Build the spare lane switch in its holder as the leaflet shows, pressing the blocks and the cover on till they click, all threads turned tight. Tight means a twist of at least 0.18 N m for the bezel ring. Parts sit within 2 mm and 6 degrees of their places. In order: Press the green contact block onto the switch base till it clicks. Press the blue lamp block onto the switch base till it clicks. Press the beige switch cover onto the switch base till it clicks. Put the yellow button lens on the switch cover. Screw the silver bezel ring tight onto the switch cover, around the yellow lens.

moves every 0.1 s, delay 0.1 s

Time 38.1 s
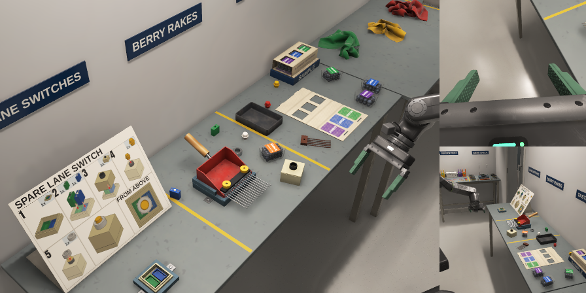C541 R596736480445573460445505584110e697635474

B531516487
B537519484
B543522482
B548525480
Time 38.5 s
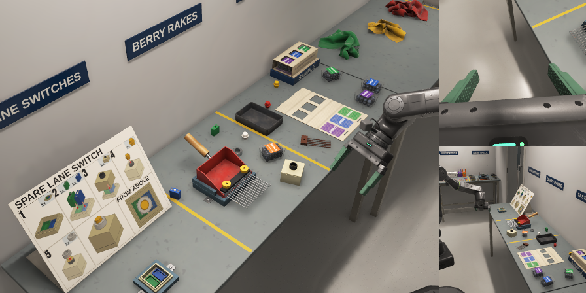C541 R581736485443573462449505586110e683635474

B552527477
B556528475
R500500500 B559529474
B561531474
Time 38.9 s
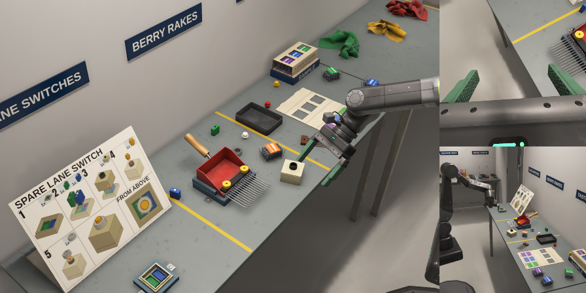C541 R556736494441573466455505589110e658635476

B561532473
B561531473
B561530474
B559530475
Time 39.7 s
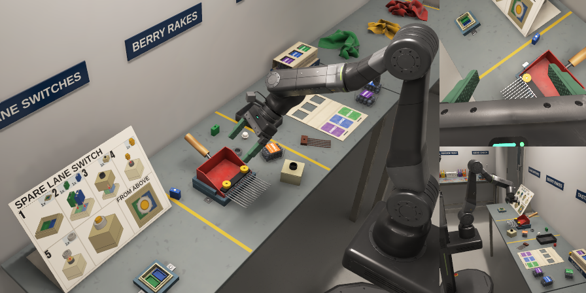C541 R506736519436573476470505595110e603635486

B536518485
B530516487
B522512490
B515508493
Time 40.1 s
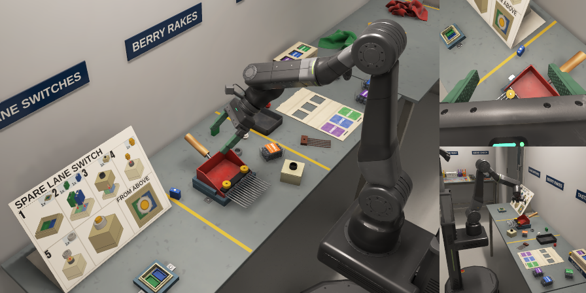C541 R492736528435573479474505596110e587635491

B507504497
hold
hold
hold
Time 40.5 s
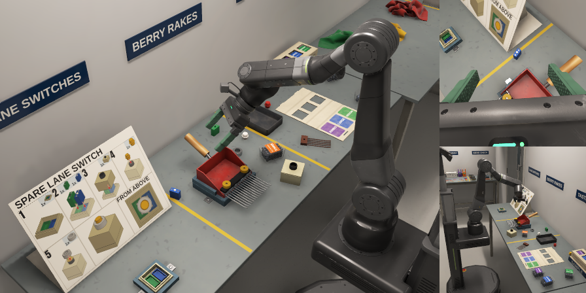C541 R489736530435573479475505597110e582635492

hold
hold
hold
R501501506500502501460
R501503513500505503460
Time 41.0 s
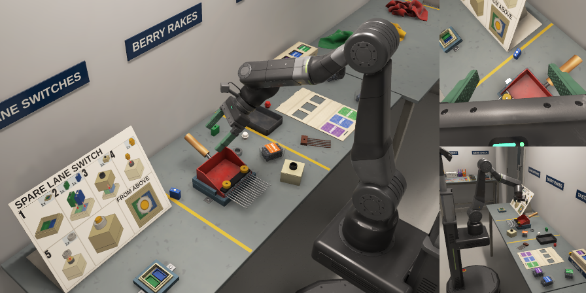C541 R489736530435573479475505597110e582635492

R502506521500508505460
R502508529500510507500
R502509535500513508460
R503510539501515508467
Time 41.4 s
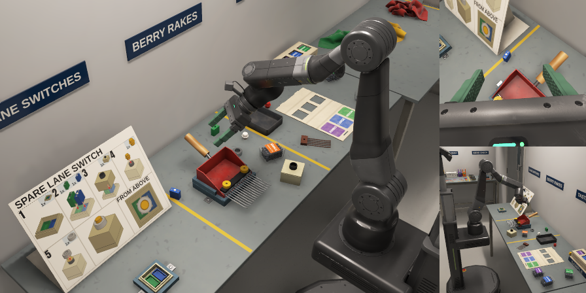C541 R490739539428568486485504599083e581636496

R504511541502516507500
R505512543502516505500
R506514544502517504500
R507516545502517503500
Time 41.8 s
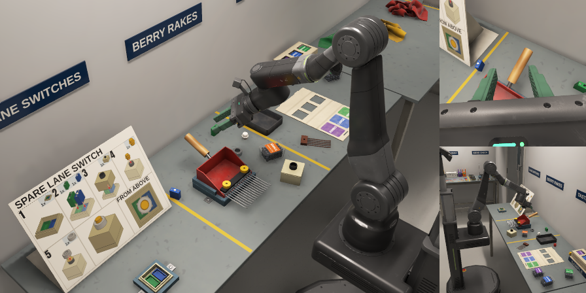C541 R491744557421561506508502600050e578639504

R508518546502517502500
R509519546502517501500
R510521546501518501500
R509522546500518501500
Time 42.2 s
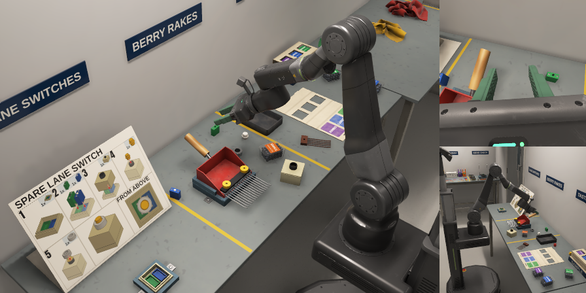C541 R494752578423558527534500594050e574643515

R508524544500516500500
R505526540501513500500
R500527528501509500500
R496526517500505500500
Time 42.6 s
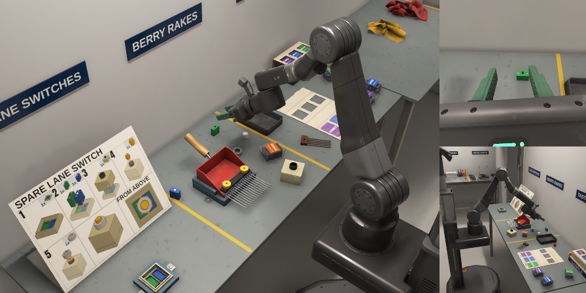C541 R497763597431557545555500584050e569651528

R495519509500502500500
R496513504
R498506501
hold
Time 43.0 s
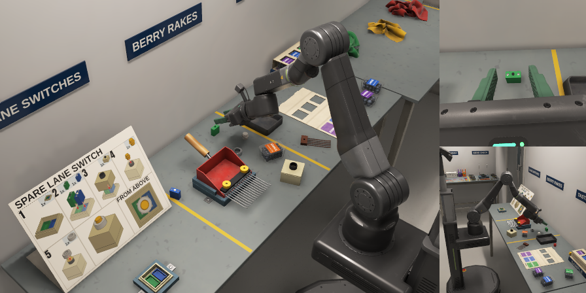C541 R495773603434557548559500581050e566658536

hold
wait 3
R500498498
hold
R501499498
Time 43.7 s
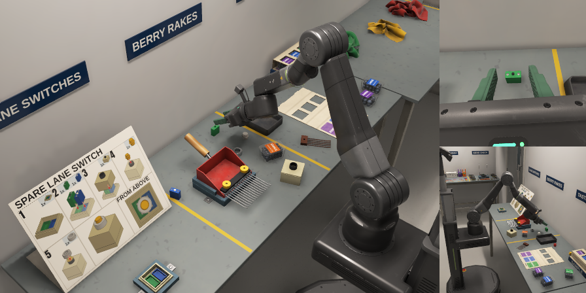C541 R495773603434557548559500581050e565659536

hold
hold
R497507501500501500500
R494515504500502500500
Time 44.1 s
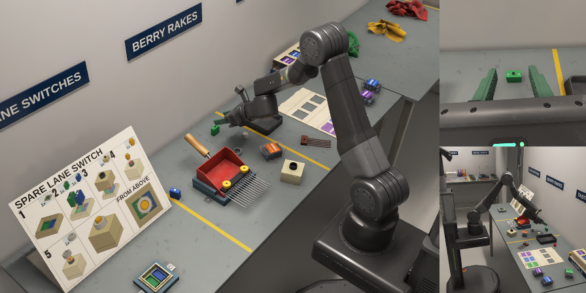C541 R495773603434557548559500581050e566658536

R491523506500502500500
R489527507500503500500
R491523506
R494516504500502500500
